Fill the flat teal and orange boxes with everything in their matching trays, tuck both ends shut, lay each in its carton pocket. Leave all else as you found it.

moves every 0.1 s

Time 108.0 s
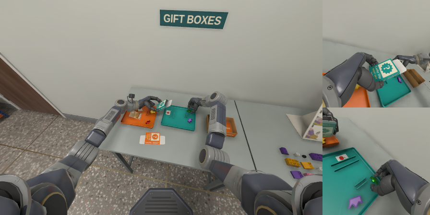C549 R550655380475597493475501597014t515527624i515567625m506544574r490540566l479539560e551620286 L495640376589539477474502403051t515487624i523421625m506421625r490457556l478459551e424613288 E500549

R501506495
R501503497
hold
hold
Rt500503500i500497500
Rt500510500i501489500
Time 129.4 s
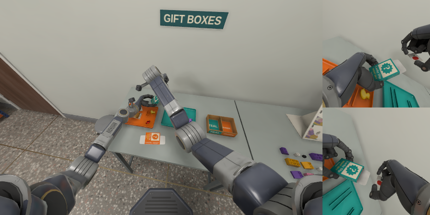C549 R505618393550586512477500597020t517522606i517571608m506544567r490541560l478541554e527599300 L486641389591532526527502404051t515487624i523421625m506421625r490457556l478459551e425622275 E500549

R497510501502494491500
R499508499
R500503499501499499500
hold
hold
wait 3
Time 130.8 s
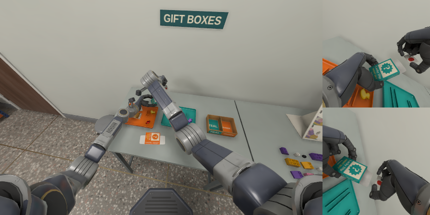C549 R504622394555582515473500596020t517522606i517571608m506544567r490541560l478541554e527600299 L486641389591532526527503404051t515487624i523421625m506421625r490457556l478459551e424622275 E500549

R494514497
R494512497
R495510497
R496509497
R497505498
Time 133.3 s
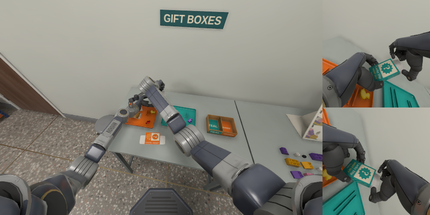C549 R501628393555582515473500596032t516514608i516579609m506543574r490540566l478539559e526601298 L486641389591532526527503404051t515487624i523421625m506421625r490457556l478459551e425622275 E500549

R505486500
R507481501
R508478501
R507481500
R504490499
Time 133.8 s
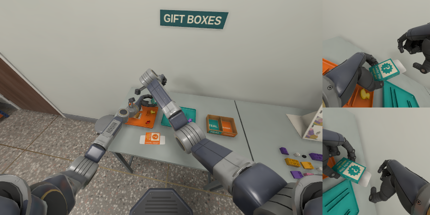C549 R504619393555582515474500596032t516514608i516579609m506543574r490540566l478539559e526599300 L486641389591532526527503404051t515487624i523421625m506421625r490457556l478459551e424622275 E500549

hold
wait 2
Rt500498503i499503505
Rt501492511i498512513
Rt501483515i499520515
Rt497479511i501518509
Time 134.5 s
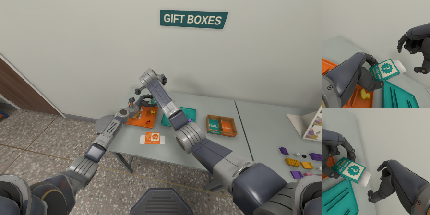C549 R504619393555582515473500596054t517502622i514597624m506543574r490540566l478539559e526599300 L486641389591532526527503404051t515487624i523421625m506421625r490457556l478459551e424622275 E500549

Rt499483504i501513502
hold
Rt500496499
hold
hold
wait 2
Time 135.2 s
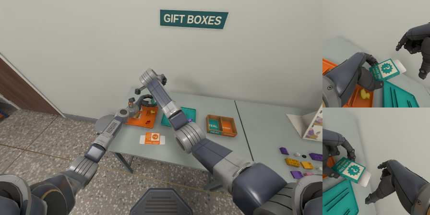C549 R504619393555582515473500596072t515488623i515606624m506543574r490540566l478539559e526599300 L486641389591532526527503404051t515487624i523421625m506421625r490457556l478459551e424622275 E500549

R509501490499507506500t500506502i500494502 L511495493500509501500
R520505481497514513500t500516502i500483502 L523493487500519503500
R534511470497519519500t500515501 L535494481500525504500
R545515463498522522500t500510500i500489500 L542498476500528504500
R552519460500523522500t500507499i500491499 L536502479500525504500
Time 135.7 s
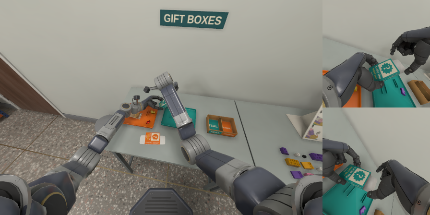C549 R519625379529596499504499600047t515504625i515588626m506543574r490540566l478539559e532610293 L502640379592537489488503401051t515487624i523421625m506421625r490457556l478459551e426617283 E500549

R553521461502522521500t500511500i500489500 L524503487500519503500
R551524464503522521500t500512500i500489500 L511501494500510501500
R549527468505522521500t500510500i500495500 L503500497
R548531473507522520500t500502500i500497500
R544534478508521519500t500502500
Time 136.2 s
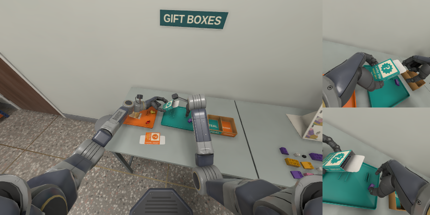C549 R544640363490599505544500590029t515516625i515576625m506543574r490540566l478539559e544627271 L506641376590539478475502403051t515487624i523421625m506421625r490457556l478459551e429614289 E500549

R532534486507518515500i500496500
R519529493506513510500t501509499i501490499m500500498r500500498l501500499
R508517498504507505500t500501500i500501500m499500500r500500501l501500500
Ri500503500m500500501r500500501
Rr500500501l500500501
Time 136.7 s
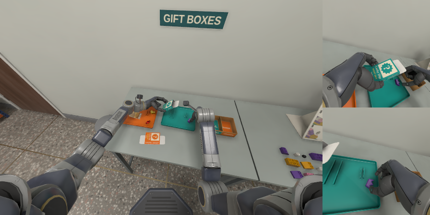C549 R551650361479597515558500582025t515519625i515574625m506543574r490540566l479539559e547632258 L506641377590539478475502403051t515487624i523421625m506421625r490457556l478459551e429614289 E500549

R500499499500500500500
hold
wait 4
R498500500
hold
hold
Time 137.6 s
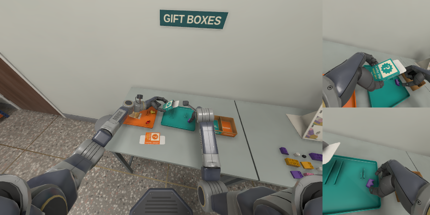C549 R550650361479597515558500582026t515518625i515575625m506543575r490540566l479539560e547632259 L506641377590539478475502403051t515487624i523421625m506421625r490457556l478459551e429614289 E500549

R500499499
hold
R500500499
R497506498
R494512497
R495514497
R498512498
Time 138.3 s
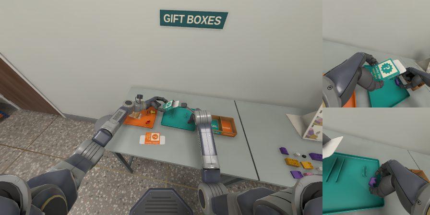C549 R548655360479597515558500582026t515518625i515575625m506543575r490540566l479539560e547632257 L506641377590539478475502403051t515487624i523421625m506421625r490457556l478459551e429614289 E500549

R499507499
hold
R500500499
hold
Rt500506500i500496500
Rt500512500i500488500
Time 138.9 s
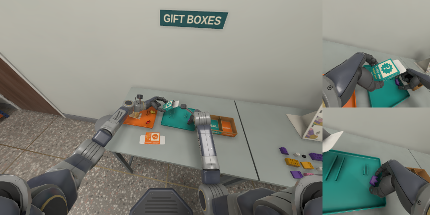C549 R548656360478597515558500582023t515520625i515573625m506543575r490540566l479539560e548632256 L506641377590539478475502403051t515487624i523421625m506421625r490457556l478459551e429614289 E500549

Rt500507499i500496499m500500499r500500499l500500499
Rt500507499i500496499m500500497r500500497l500500498
Rt500507499i500495499l501500497
Rt500506499m500500497r500500497
Rm500500497l500501498
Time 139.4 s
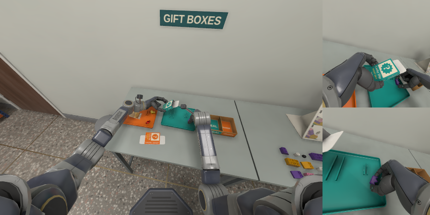C549 R548656360479597515558500582016t515525625i515569625m507543571r490540563l479539557e548632256 L506641377590539478475502403051t515487624i523421625m506421625r490457556l478459551e429614289 E500549

Ri501495499r500501498
Rm500500498l500501499
hold
hold
R498484500498498497500
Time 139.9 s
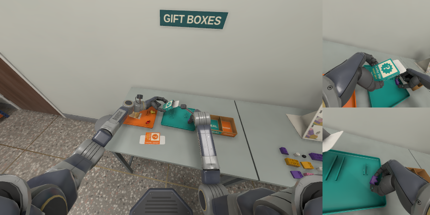C549 R548656360479597514558501582016t515525624i515569625m507543569r490541561l479540556e548632256 L506641377590539478475502403051t515487624i523421625m506421625r490457556l478459551e429614289 E500549

R496467502496497494500
R490455505494495490500
R485451507492493487500
R480450510490491484500
R476452511490490482500
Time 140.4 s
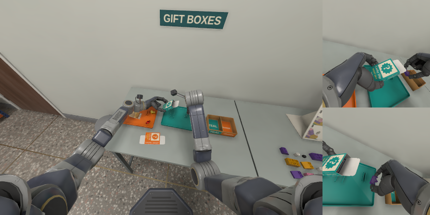C549 R541632364501600499547500588016t515525624i515569625m507543568r490541561l479540556e542626274 L506641377590539478475502403051t515487624i523421625m506421625r490457556l478459551e429614289 E500549

R472457512490490480500
R470464512491490479500
R469474512492489479500
R470484512492490480500
R476498509494492483500
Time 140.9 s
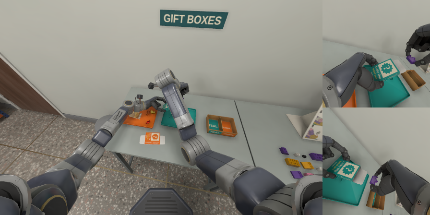C549 R527617370540591487530500596016t515525624i515569625m507543568r490541561l479540556e532610292 L506641376590539478475502403051t515487624i523421625m506421625r490457556l478459551e429614289 E500549

R482508505497493487500
R491508502499496494500
R498503500
hold
hold
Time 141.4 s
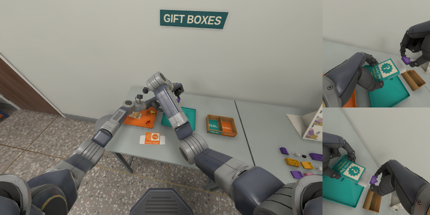C549 R524619371548587488525500597016t515525624i515569625m507543568r490541561l479540556e530609293 L506641376590539478475502403051t515487624i523421625m506421625r490457556l478459551e429614289 E500549

R501500499500500500500
hold
R499503499
R495509500500500499500
R493512501
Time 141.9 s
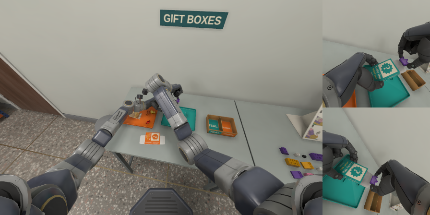C549 R522622372549586487525500597016t515525624i515569625m507543568r490541561l479540556e530609293 L506641376590539478475502403051t515487624i523421625m506421625r490457556l478459551e429614289 E500549

R493512502
R493510501
R493509501
R494506500
hold
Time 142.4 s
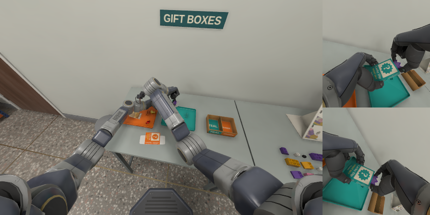C549 R519627373549586487525500597016t515525624i515569625m507543568r490541561l479540556e528609293 L506641376590539478475502403051t515487624i523421625m506421625r490457556l478459551e429614289 E500549

R500500499
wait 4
R502499499
hold
hold
hold
Rt500503500i500498500
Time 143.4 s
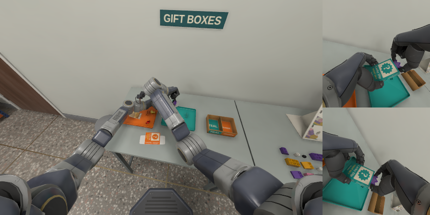C549 R519627373549586487525500597016t515525625i515569626m507543568r490541561l479540556e529609293 L506641376590539478475502403051t515487624i523421625m506421625r490457556l478459551e429614289 E500549

Rt500499500i500499500
Rt500498500i500501500
Rt500497500i500503500
Rt500497500i500504500
Rt500494500i500506500m500500502r500500501l500500501
Rm500500503r500500502l500500502
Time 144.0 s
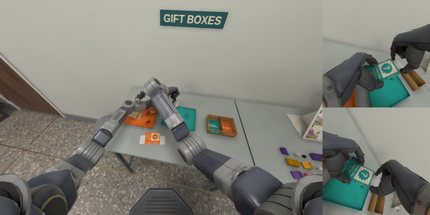C549 R519627373549586487525500597024t515520625i515575626m507543569r490541562l479540556e529609293 L506641376590539478475502403051t515487624i523421625m506421625r490457556l478459551e429614289 E500549

Rm500500504
Rm500500503r500500502l500500502
Rm500500503r500500502
hold
Rr500500502l500499501
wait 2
R502498498
R503496498
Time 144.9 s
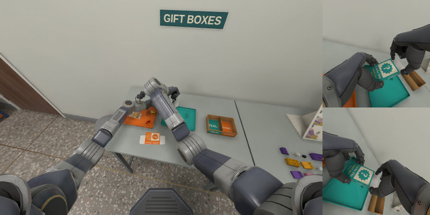C549 R519627373549586487525500597028t515517625i515576626m507543574r490541566l478539559e529609292 L506641376590539478475502403051t515487624i523421625m506421625r490457556l478459551e429614289 E500549

R504492498
R506487498
R508482497
R509479496
R507482497
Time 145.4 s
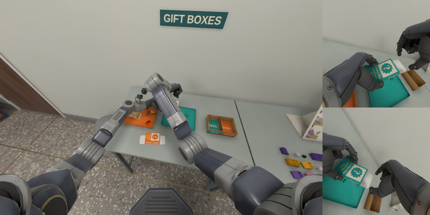C549 R522620372549586487525500597028t515517625i515576626m507543574r490541566l478539559e530608294 L506641376590539478475502403051t515487624i523421625m506421625r490457556l478459551e429614289 E500549

R503490498
R501497499
hold
hold
Rt514483499i506515500m499498504r500498494l501499495
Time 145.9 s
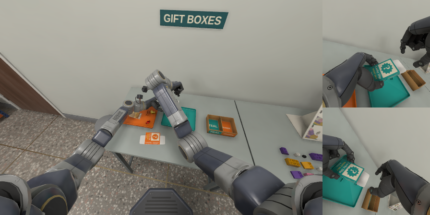C549 R523617372549586487525500597028t515517625i515577626m507543574r490541566l478539559e530607294 L506641376590539478475502403051t515487624i523421625m506421625r490457556l478459551e429614289 E500549

Rt513478501i505513501m499503509
Rt512475498m499503509r500498494
Rt512476493i501505500m499504509
Rt513476489i501505500m499505509
Rt511481490m500506509
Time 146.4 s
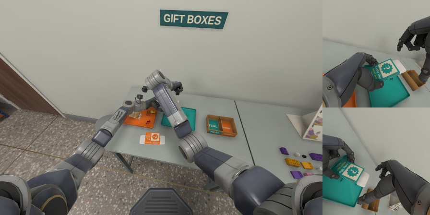C549 R523617372549586487525500597078t538477617i521593626m505548589r491538559l479538554e530607294 L506641376590539478475502403051t515487624i523421625m506421625r490457556l478459551e429614289 E500549

Rt508489493i500504500m500506509
Rt510496496i500504500m500507508
Rt512499496i500504499m499508508
Rt512500496i500505499m500509508
Rt514499493i500505499m500509507
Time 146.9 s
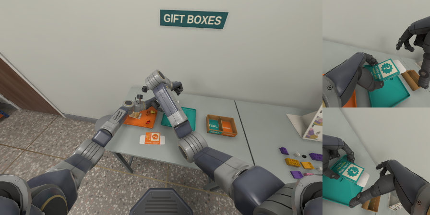C549 R523617372549586487525500597094t555472610i521600626m505560603r491538559l479538554e530607294 L506641376590539478475502403051t515487624i523421625m506421625r490457556l478459551e429614289 E500549

Rt515500493i500502500m500510507
Rt513501494i500503499m500511506
Rt511502495i500504499m500511505 B500500499
Rt513501491m500512505 B500500496
Rt514501490m500512504 B500500493
